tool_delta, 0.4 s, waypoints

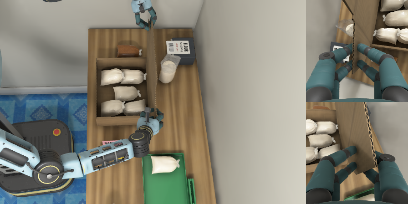R 113 1222 486, 29 60 74, 96 -22 -20, 0, tips 18 -7 130, 19 7 131, -19 7 131, -19 -7 130. L 85 1172 881, 37 84 -40, -93 30 -22, 0, tips 19 7 130, 19 -8 131, -19 -8 131, -19 7 130. Base. Camera 1465, 8 91 40, 100 -9 0

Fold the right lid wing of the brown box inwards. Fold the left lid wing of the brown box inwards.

R500491499495497508500t500509496i500484492m500484492r500515492 L501508497501497488500t500491496i500516492m500516492r500486493 B500500500
